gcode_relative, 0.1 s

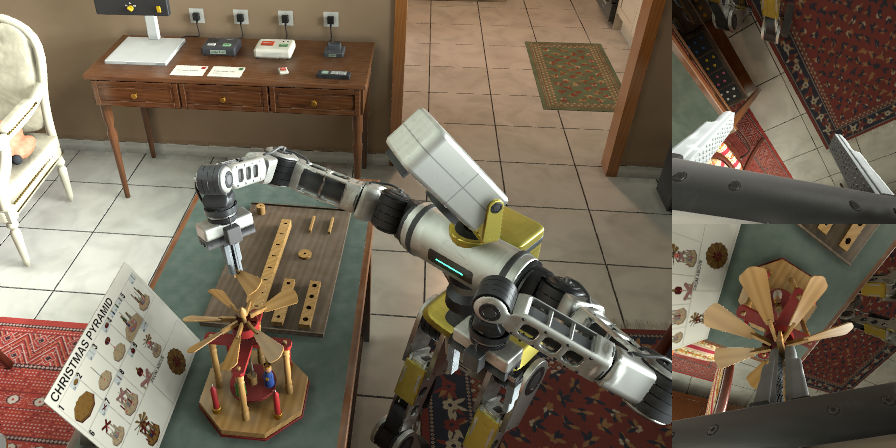R 436 -330 1160, 4 20 -98, -99 16 0, 5. L 311 230 1150, 0 0 -100, 0 100 0, 110. Base. Camera 1022 627 2097, -54 -59 -60, -72 69 -2

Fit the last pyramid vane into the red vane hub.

T1 G91 G1 X0.7 Y16.1 Z4.6 A-2.5 B-0.2 C8.2 S0.0
